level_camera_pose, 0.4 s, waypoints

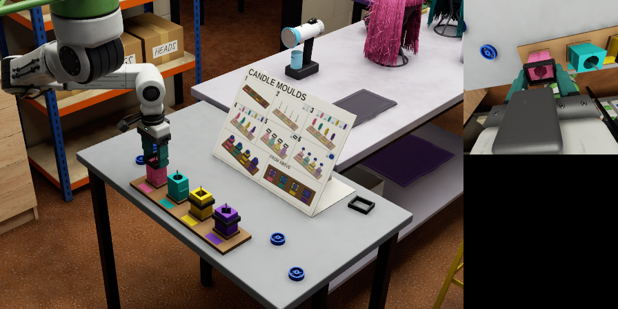R -213 987 1510, 0 100 0, 67 0 -74, 58. Base. Camera 1944, 0 54 84, 100 0 0
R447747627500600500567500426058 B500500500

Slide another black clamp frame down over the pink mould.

R447749627500600500567500426048
